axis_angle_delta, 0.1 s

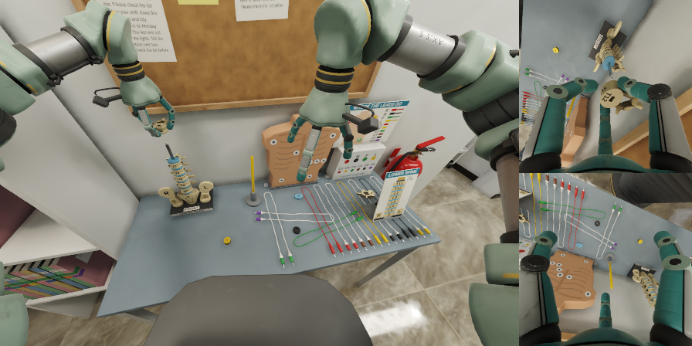R 433 -133 1220, 0 0 -100, 0 100 0, 142, tips 0 -82 147, 71 41 147, -71 41 147. L 598 303 1197, 7 0 -100, 33 94 2, 38, tips 0 29 147, 19 -11 144, -26 -16 147. Base. Camera 110 -1 1470, 72 -1 -69, -2 -100 0

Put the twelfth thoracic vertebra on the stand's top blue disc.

right position: 0.0 0.0 0.0; thumb: 0.0 0.0 0.0
left position: 0.5 0.6 0.0; rotation: 0.78 -0.63 -0.04 0.6; gripper: 2.3; thumb: 0.0 -0.8 -0.3; index: 0.0 0.0 0.0; middle: 0.6 0.9 -0.3
base: 0.0 0.0 0.0
